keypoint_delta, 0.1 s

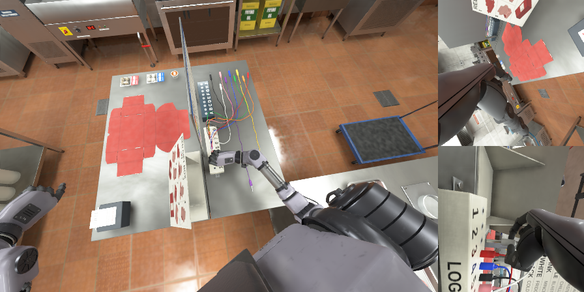R -41 746 245, -69 42 59, -72 -29 -63, 1, tips 15 34 108, 22 56 109, 5 45 63, -12 43 55, -28 41 51. L -573 490 19, -77 49 40, -59 -33 -74, 71, tips 15 12 123, 26 -104 124, 5 -44 74, -11 -40 66, -27 -37 59. Base. Head -34 69. Camera 843, 0 93 36, 100 0 0

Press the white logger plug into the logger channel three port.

R500504500497499497503502503t503511495i499490494m500500500r500499500l500500499 L500500500497498497503501504t500500500i500500500m500500500r500501500l500500500 B500500500
